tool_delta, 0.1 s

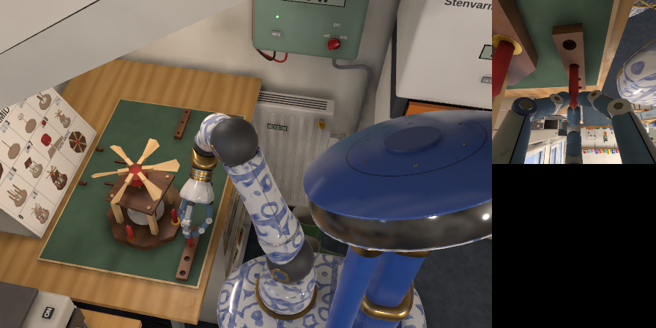R -150 1178 745, -21 75 -62, 71 -33 -63, 9, tips 0 -13 146, 11 6 146, -10 6 146. Base. Camera 2062, 0 77 64, 100 0 0

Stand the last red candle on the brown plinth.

R496502495500500500491t500506497i493496496m507496496 B500500500
